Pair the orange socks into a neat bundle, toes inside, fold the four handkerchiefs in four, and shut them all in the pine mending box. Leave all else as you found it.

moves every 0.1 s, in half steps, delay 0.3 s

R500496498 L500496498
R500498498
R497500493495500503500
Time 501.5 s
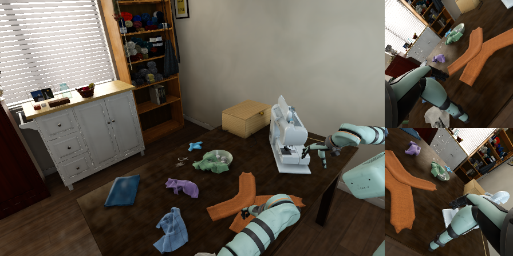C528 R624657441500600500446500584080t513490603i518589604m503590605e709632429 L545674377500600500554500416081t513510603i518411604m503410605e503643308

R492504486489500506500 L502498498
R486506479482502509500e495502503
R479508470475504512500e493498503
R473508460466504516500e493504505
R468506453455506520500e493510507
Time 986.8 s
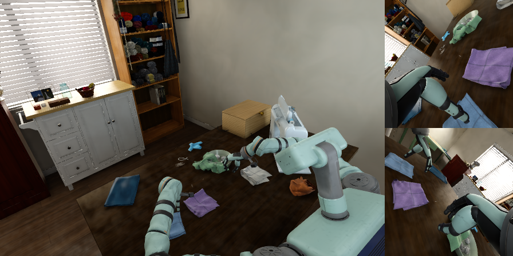C528 R534676459482598508409480537023t513522605i518557605m503557605e634655465 L469691426501600500513500401081t513510603i518411604m503410605e468652329

L509496504500494500500
L517498507500488500500
L521500508500484500500
L522500510500484500500
R502496498 L522502510500482502500
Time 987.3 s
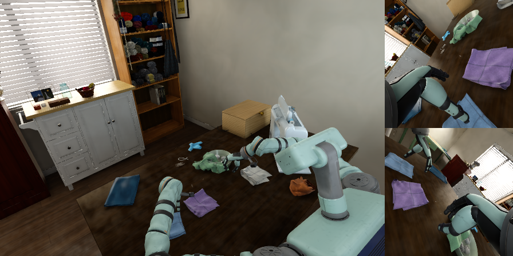C528 R534676459482598508409480537023t513522605i518557605m503557605e634655465 L469691427501600500515500401081t513510603i518411604m503410605e468652329

L522504510500480502500
L524508511500480500500
L524510511500480500500
L522510510500480500500
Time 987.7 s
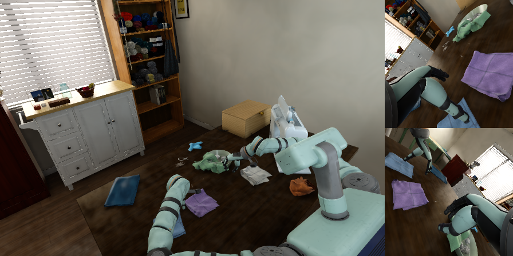C528 R534676459482598508409480537023t513522605i518557605m503557605e634655465 L474692429500600500527500404081t513510603i518411604m503410605e468652333

L524514511500480500500
L522516510500480500500
L519518508500480500500
L517524507500486500500
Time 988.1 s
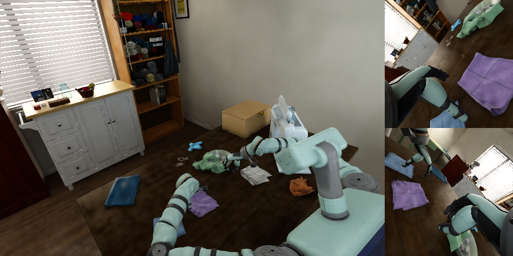C528 R534676459482598508409480537023t513522605i518557605m503557605e634655465 L479695431501600500542500409081t513510603i518411604m503410605e468653338

L517534507500490500500e504516521
L515538505500492500500
L512536502500496502500
L508522502500498502500
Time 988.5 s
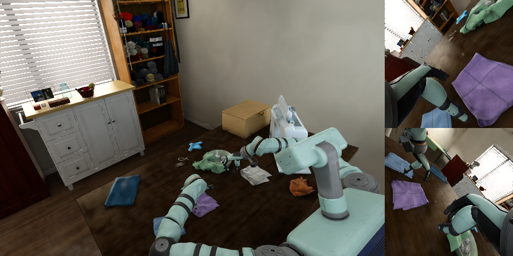C528 R534676459482598508409480537023t513522605i518557605m503557605e634655465 L483700434501600500554499416081t513510603i518411604m503410605e469656343

hold
hold
hold
hold
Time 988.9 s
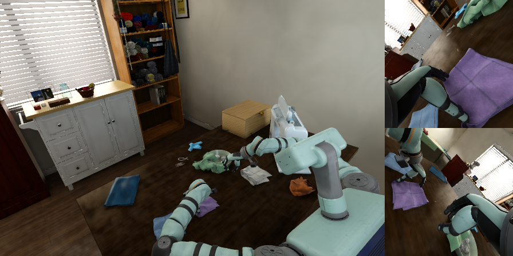C528 R534676459482598508409480537023t513522605i518557605m503557605e634655465 L485708435500600500558500418081t513510603i518411604m503410605e470659346

hold
L500498498
hold
hold
L500496500
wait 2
L502498498
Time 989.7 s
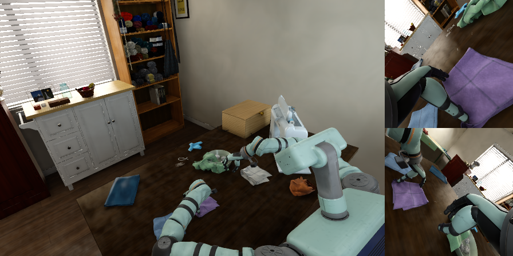C528 R534676459482598508409480537023t513522605i518557605m503557605e634655465 L485708435500600500558500418081t513510603i518411604m503410605e470659346

hold
hold
L502498498
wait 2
L500498498
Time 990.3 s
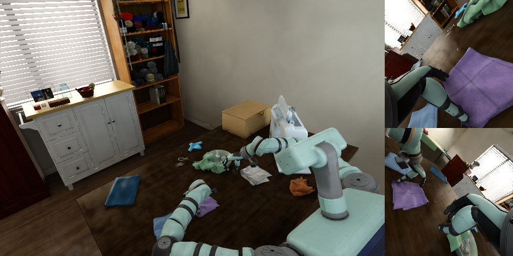C528 R534676459482598508409480537023t513522605i518557605m503557605e634655465 L485708435500600500558500418081t513510603i518411604m503410605e470659346

hold
hold
hold
hold
L502498498
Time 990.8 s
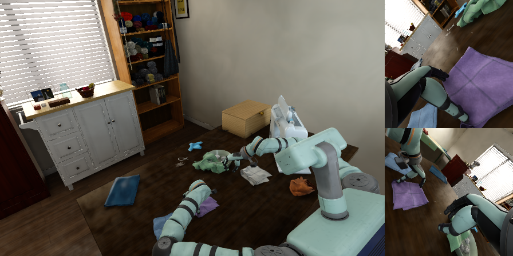C528 R534676459482598508409480537023t513522605i518557605m503557605e634655465 L484709435500600500558500418081t513510603i518411604m503410605e470660346

hold
L502498500
L502498500
L502498498
L502498498
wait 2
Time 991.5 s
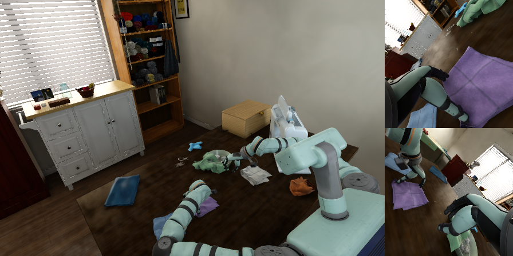C528 R534676459482598508409480537023t513522605i518557605m503557605e634655465 L485709435500600500558500418081t513510603i518411604m503410605e470660346

hold
L500498498
hold
L502498498
L502498498
hold
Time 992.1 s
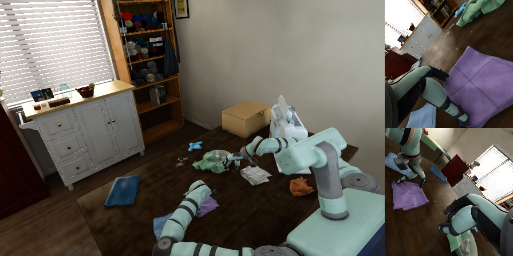C528 R534676459482598508409480537023t513522605i518557605m503557605e634655465 L484710435500600500558500418081t513510603i518411604m503410605e470660346

L502498498
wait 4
L500498500
hold
L502498498
L502500498
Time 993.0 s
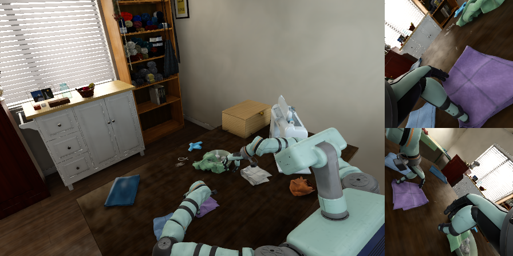C528 R534676459482598508409480537023t513522605i518557605m503557605e634655465 L485710435500600500558500418081t513510603i518411604m503410605e470660346

Lm501501500
hold
hold
L497496504
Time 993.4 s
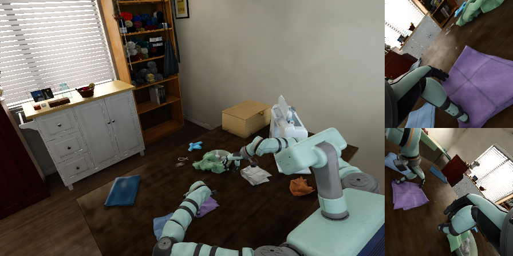C528 R534676459482598508409480537023t513522605i518557605m503557605e634655465 L485711435500600500558500418081t513510603i518411604m503410605e470661346

L489498516500502500500
L483498525500504500500
L480498529502506500500m499500500
L477496532502506500500
L474498532500506500500
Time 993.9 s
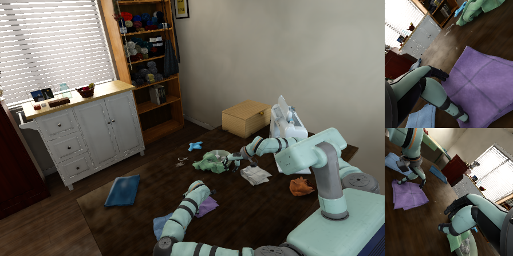C528 R534676459482598508409480537023t513522605i518557605m503557605e634655465 L483711437500600500557499418081t513510603i518411604m504411605e471661347

L471498533500506500500
L469498533502506500500
L469498533502508500500
L467498532502508502500m500499500
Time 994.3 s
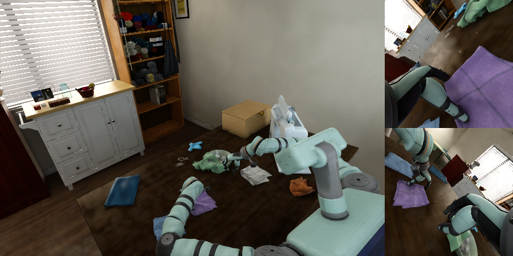C528 R534676459482598508409480537023t513522605i518557605m503557605e634655465 L478711444501600499553499415081t513510603i518411604m503411605e472662351

L465498532502506502500
L465498532502506500500
L464498530500508500500m501499500
L462498525500508502500
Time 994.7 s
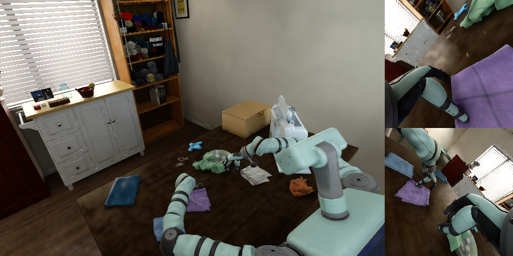C528 R534676459482598508409480537023t513522605i518557605m503557605e634655465 L470711452501600500549499413081t513510603i518411604m503411605e474664357

L461498521502508502500
L460498517502508500500
L461498513500506500500m499499500
L461498511500506500500
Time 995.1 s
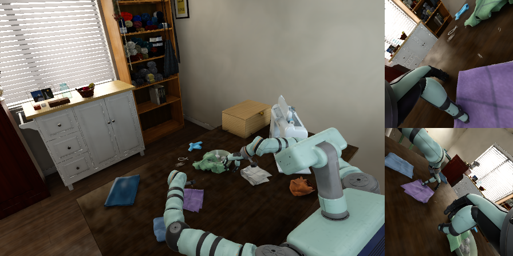C528 R534676459482598508409480537023t513522605i518557605m503557605e634655465 L462711459500600500543499410081t513511603i518411604m504411605e478665364

L464498509502506502500
L468498508502506502500m499500500
L479498504
L492498498
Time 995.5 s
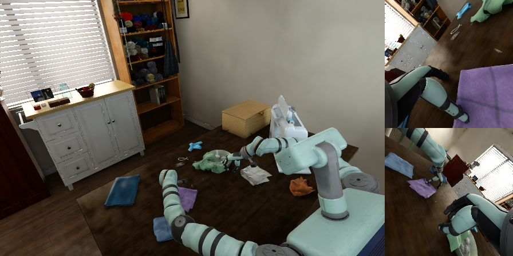C528 R534676459482598508409480537023t513522605i518557605m503557605e634655465 L453711463501600500538499407081t513511603i518411604m504410605e482665370

hold
hold
hold
L503468494t500494501i500509501m500506500
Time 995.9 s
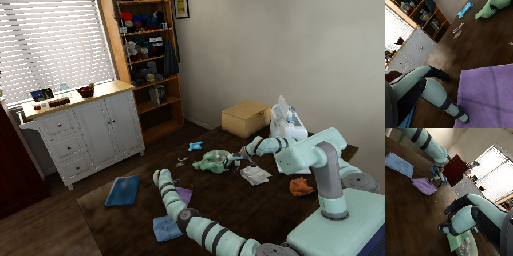C528 R534676459481598508409480537023t513522605i518557605m503557605e634655465 L448711465500600500535500406081t513511603i518411604m503410605e487664376

L502438492t500489501i500515501m500512500
L506420491502506500500t500488501i500514501m500512500
L510416490506512501500t500487500i500512500m500512500
L520416492512518502500t499488500i500512500m500512500
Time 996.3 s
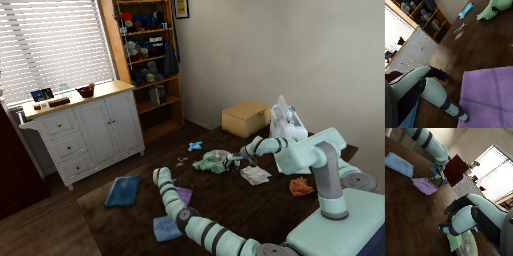C528 R534676459482598508409480537023t513522605i518557605m503557605e634655465 L447707465500600500535500406080t513508604i518416605m503413605e486663376

L525422495514524503500t500488500i500511500m500512500
L529434496514524503500t500488500i500505500m500512500
L531446496512520502500t500496500i500504500m500505500
L519468496508510502500t500497500m500505500
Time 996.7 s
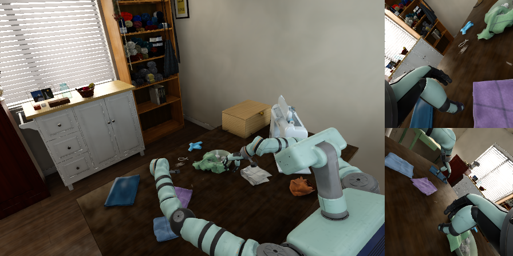C528 R534676459481598508409480537023t513522605i518557605m503557605e634655465 L450690464499600507525507403049t513492604i518433605m503429605e481657371

L509488498t500497500
Li500503500m500502500
L502496498t500499500i500501500m500501500
R499498504502498500500t500498500i500502500m500502500 L505496497500502500500t500498500i500502500m500501500
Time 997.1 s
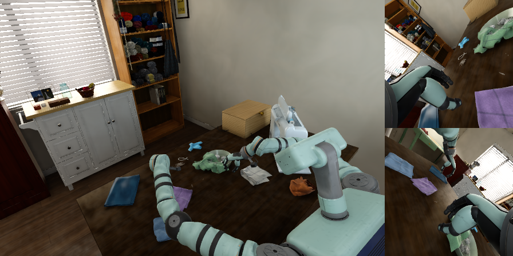C528 R534676459482598508409480537023t513522605i518557605m503557605e634655465 L454681464498599514514514402034t513485605i518438605m503438605e478656366

R491500527507494497500t500493500i500507500m500507500 L512494492500504500500t500499500i500499500
R480504553511490494500 L521492486500506500500
R472510570514488491500 L532490480502510500500e488500479
R469516574516486489500t500498500 L537490477502512498500
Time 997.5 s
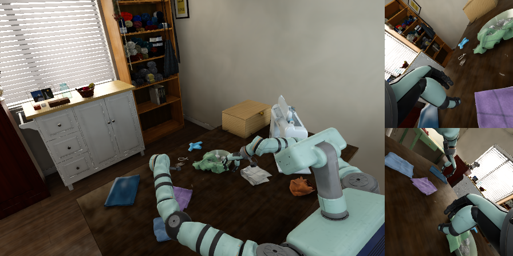C528 R534676461482598509409480535024t512521605i518558605m503558605e634655465 L454681463498599514513514402030t513482605i518440605m503439605e478656366

R472520572518484489500 L542486473502512498500
R475522568521484488500 L548484471502512500500
R479526557521484488500 L555484468502514500500
R485530546521482488500 L558484464502514498500
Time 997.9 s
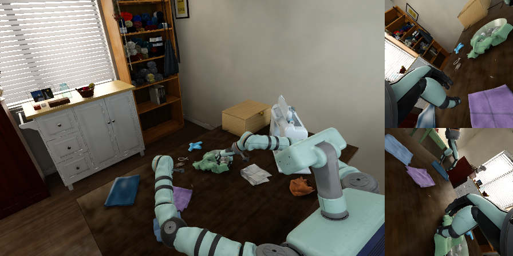C528 R527680477488598517404484524036t512515605i518564605m503564605e628656465 L461679459499599515505515401030t513482605i518439605m503440605e475656360

R491532535518484491500 L562482463503514505500
R495534527513488494500 L566480462504514511500
R498536522509490496500 L566480462503514515500
R501538515507490495500 L566480462503514515500
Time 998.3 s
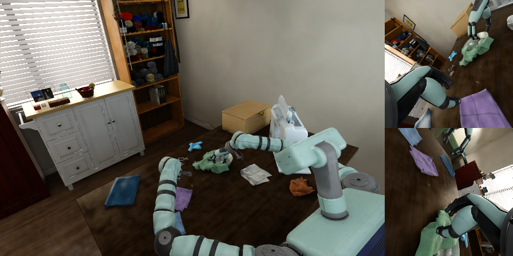C528 R523687489495595530401492509036t512515605i518564605m503564605e621658463 L473676452500598518496518402030t513482605i518439605m503440605e472656352

R502538509507492495500 L562482463504514513500
R503532505505494497500 L555484468502512511500
R504518501502496498500 L534488480
L511494494500502500500
